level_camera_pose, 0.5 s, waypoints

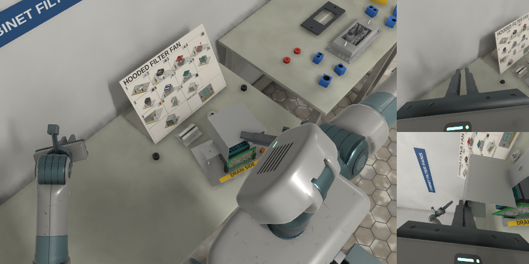R 146 1058 640, -97 2 24, 1 100 -2, 2. L -405 968 574, -20 67 72, 96 0 27, 14. Camera 1273, -1 85 53, 100 1 0
R536765410403502524501600498002 L399742393480567572596500527014

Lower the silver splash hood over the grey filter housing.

R536764410403499524499600500000
